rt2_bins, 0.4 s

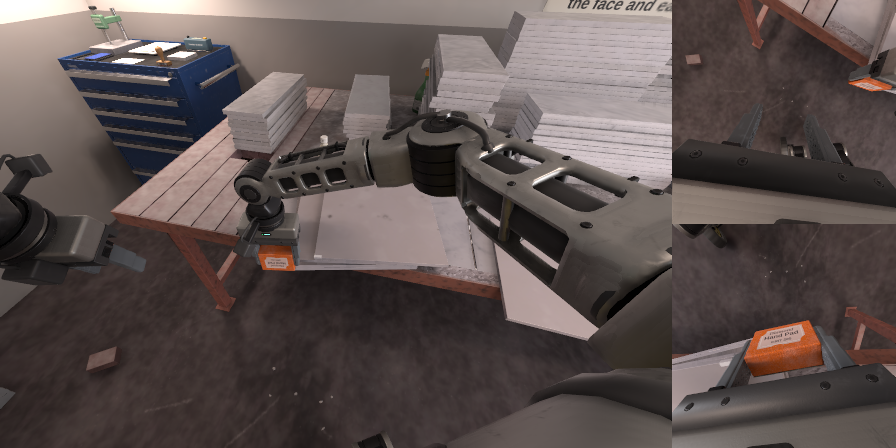R 482 1 850, -2 1 -100, 33 94 0, 74. L 426 230 1000, 33 -9 -94, -26 -97 0, 55. Base. Head -17 46. Camera 117 -21 1319, 66 -21 -72, -29 -96 0

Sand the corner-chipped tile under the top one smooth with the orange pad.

0 121 121 163 128 128 128 91 128 128 128 128 128 128 127 128 128 128 128 128
